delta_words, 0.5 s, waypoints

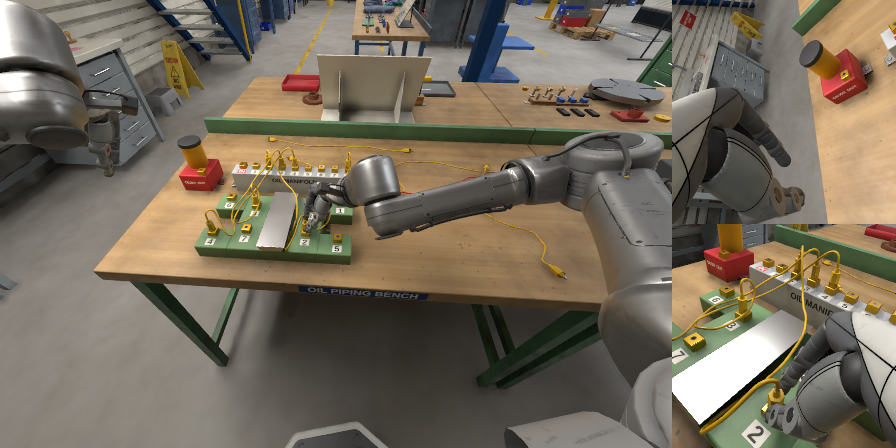R -69 460 445, -44 88 -18, -32 3 95, 4, tips 16 36 134, 17 63 136, 7 49 68, -11 47 60. L -426 282 432, -29 95 -10, 32 0 -95, 13, tips 15 -30 134, 16 -71 136, 7 -47 80, -11 -43 71. Base. Head -9 46. Camera 535, 0 72 69, 100 0 0

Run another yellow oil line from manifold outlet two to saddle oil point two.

R right 6 up 9 away 2 tipaway 0 open 10t499493500i499509499m500497505r500498506 L right 0 open 1i500500500m500500500r500500500 B500500500
